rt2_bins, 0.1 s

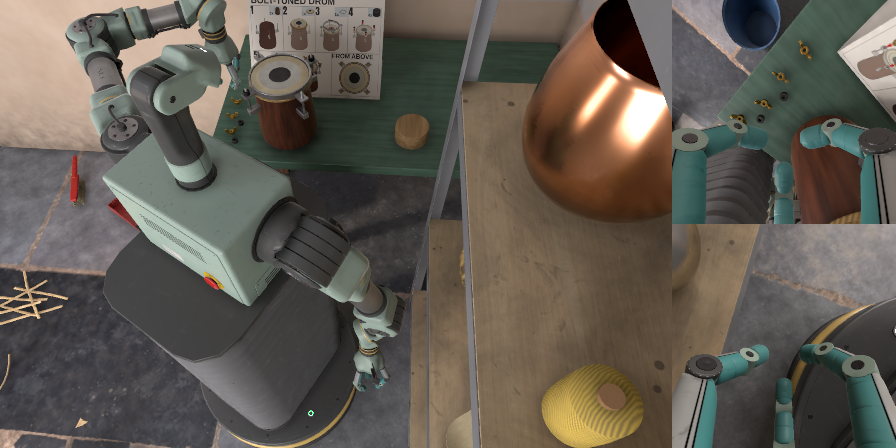R 88 -313 333, -34 -25 -91, -28 95 -15, 36, tips 0 -26 146, 22 13 147, -22 13 147. L 454 405 930, -1 0 -100, 98 20 -1, 34, tips 0 25 133, 21 -13 133, -22 -12 132. Base. Camera -224 -478 1839, 42 33 -85, 56 -83 -4

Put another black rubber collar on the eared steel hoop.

0 128 128 128 128 128 128 191 128 128 128 128 128 128 128 128 128 128 128 110 128 128 128 194 128 128 128 128 128 128 128 128 128 128 128 128
